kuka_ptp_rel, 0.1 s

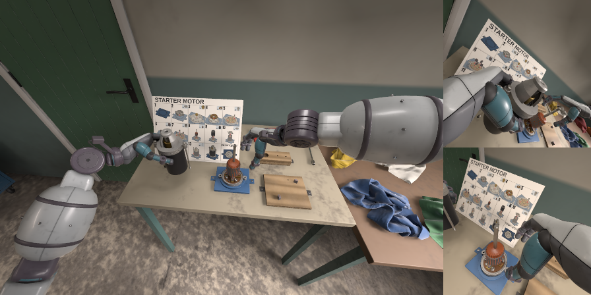R joints 121 50 -112 120 54 -43 80, 664 -59 142, -8 29 -95, 97 24 -1, 81, tips 21 7 153, 33 108 154, 9 109 154. L joints 25 34 10 117 85 -60 40, 628 234 179, 3 -95 -30, -100 -5 8, 77, tips 13 -11 153, 32 -106 155, 8 -110 155. Torso joints 466. Base. Camera 207 8 611, 72 7 -69, 9 -100 0

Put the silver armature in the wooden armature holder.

R: PTP_REL {A1 -0.80, A2 -0.86, A3 0.50, A4 0.26, A5 -1.19, A6 -0.80, A7 1.37}
R: GRIP(60.0)
R: SET_index({index_x 0.0, index_y -1.3, index_z 0.0})
R: SET_middle({middle_x 0.0, middle_y -1.0, middle_z 0.0})
L: GRIP(62.2)
